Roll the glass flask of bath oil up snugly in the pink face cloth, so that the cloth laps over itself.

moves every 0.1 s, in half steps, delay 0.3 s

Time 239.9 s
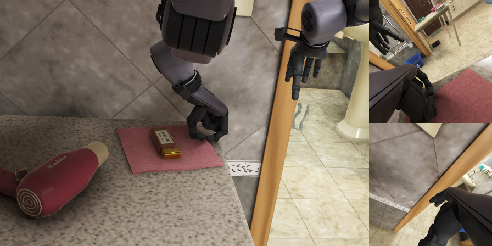C527 R574602512500600500513500599096t515488623i526605624m505606625r484606622l460602603e603520418 L522627482498600500404498471000t516465608i521450609m505457565r488459558l473461553e506541408

L479468495505500482500t501495498m500499499r500499499l500499499
L489484494
L499496499
hold
hold
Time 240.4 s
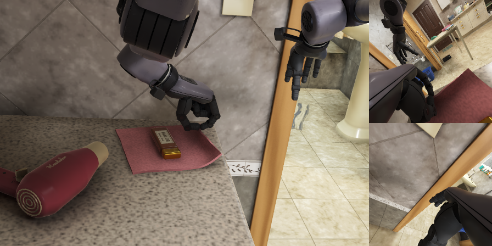C527 R574602512500600500513500599096t515488623i526605624m505606625r484606622l460602603e602520418 L518619481524597507407525471000t516464608i521451609m505455563r488457556l472460551e493540403

hold
hold
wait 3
L485490495502500496500t501494498i500505497
L469482490502500493500
L458482487502500493500
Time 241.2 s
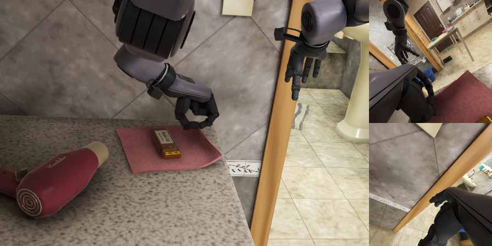C527 R574602512500600500513500599096t515488623i526605624m505606625r484606622l460602603e602520418 L518619481525597507408526471000t516463608i521451609m505455563r488457556l472460551e493540404

L458484487503500492500i500506496
L458488487503500489500
L455492487503500486500
L455500487504500483500
L455506487505500485500
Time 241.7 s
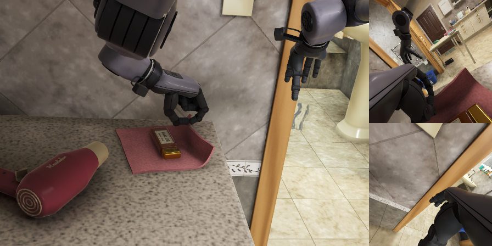C527 R574602512500600500513500599096t515488623i526605624m505606625r484606622l460602603e603520418 L510615478530595509409532472000t516463608i521451609m505455563r488457556l472460551e484538400

L462512488503500489500t501494498
L468516491502500493500
L473518495
L479516495
L487510495
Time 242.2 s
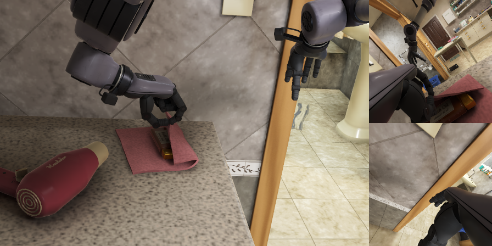C527 R574602512500600500513500599096t515488623i526605624m505606625r484606622l460602603e603521418 L501616475541591513413542473000t516463608i521451609m505455563r488457556l472460551e479534405

hold
hold
hold
hold
hold
